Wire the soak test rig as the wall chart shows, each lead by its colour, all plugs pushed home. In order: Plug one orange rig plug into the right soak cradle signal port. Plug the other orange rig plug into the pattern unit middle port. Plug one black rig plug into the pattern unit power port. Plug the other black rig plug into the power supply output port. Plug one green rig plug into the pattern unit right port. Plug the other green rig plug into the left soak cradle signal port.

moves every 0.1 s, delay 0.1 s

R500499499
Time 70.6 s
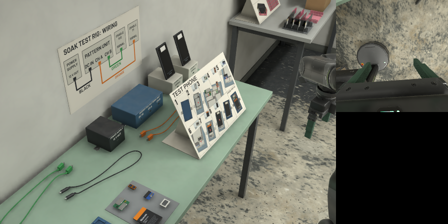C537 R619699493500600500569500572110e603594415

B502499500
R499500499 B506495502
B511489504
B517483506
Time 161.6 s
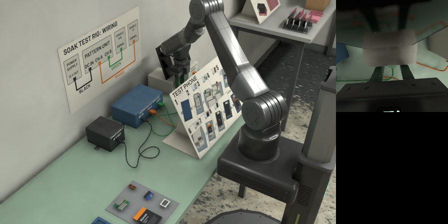C537 R508757649500600500553500585040e531632587

R508455493
R510454492
R511455492
R510458493
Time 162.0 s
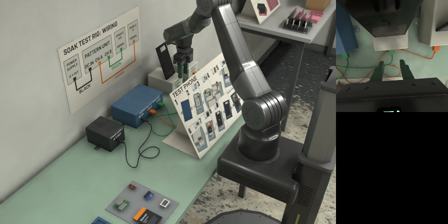C537 R512739646499600500553500585040e537621579

R507466494
R505476495
R503487497
hold
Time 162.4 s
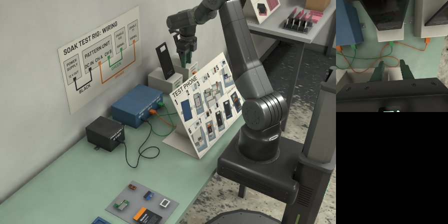C537 R515724644499600500553500585040e542613572

hold
hold
hold
hold
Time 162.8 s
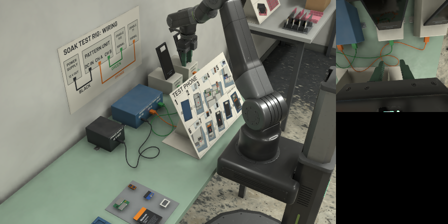C537 R516723644500600500553500585040e543613572

hold
hold
hold
hold
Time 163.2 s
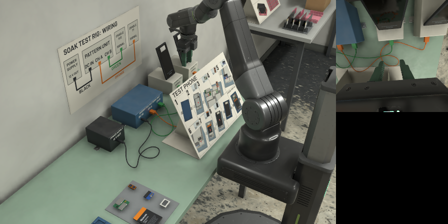C537 R516723644500600500553500585040e543613572

done
